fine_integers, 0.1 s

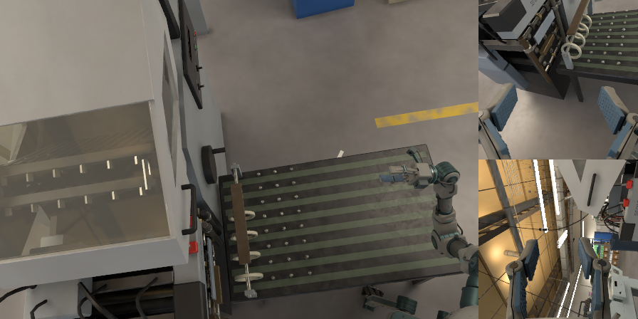R 396 -416 580, 84 43 34, 27 22 -94, 50. L 417 283 433, 77 -49 -42, -63 -71 -32, 96. Base. Camera 501 156 1919, 26 -32 -91, -92 -37 -13
39585,-41605,58047,-10613,6981,-8920,4974,41691,28316,43337,22839,-11508,16284,9600,0,0,0

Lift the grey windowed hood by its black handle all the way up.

39627,-41524,58058,-10626,6977,-8924,4974,41733,28340,43301,22825,-11500,16286,9600,5080,678,399
